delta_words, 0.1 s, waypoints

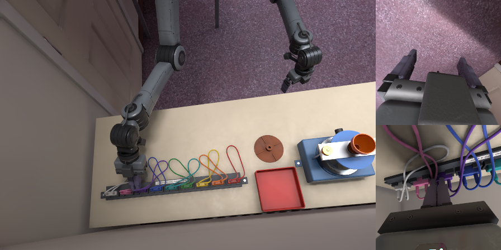R -284 814 89, -3 76 -65, 100 0 -4, 6. L 375 1009 565, 0 100 0, -90 0 -44, 94. Base. Camera 1638, -12 93 35, 99 12 0

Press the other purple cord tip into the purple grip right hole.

R down 2 away 2 tipaway 1 open 8 L left 1 B500500500
